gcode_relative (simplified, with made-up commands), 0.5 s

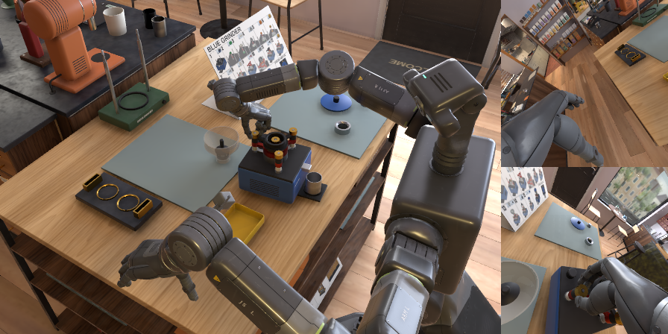R 562 -211 184, 0 0 -100, -46 -89 0, 18, tips 14 29 125, 24 63 126, 7 62 126, -10 40 66, -21 39 60. L 399 487 408, 0 0 -100, -100 0 0, 96, tips 15 12 123, 21 -106 124, 4 -106 125, -13 -107 122, -28 -104 102. Base. Camera 27 858 1142, 34 -65 -68, -90 -44 -2

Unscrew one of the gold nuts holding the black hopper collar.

T1 G91 G1 X0.0 Y-0.4 Z0.0 A-0.1 B0.0 C27.5 S1.1
T1 M100 (thumb) 1.5 14.2 -5.8
T1 M100 (index) -1.0 -5.0 -2.4
T1 M100 (middle) -1.0 -6.6 -3.6
T1 M100 (ring) 0.3 0.0 -4.1
T1 M100 (little) 0.8 -0.4 -3.3
T2 G91 G1 X0.4 Y0.0 Z-0.2
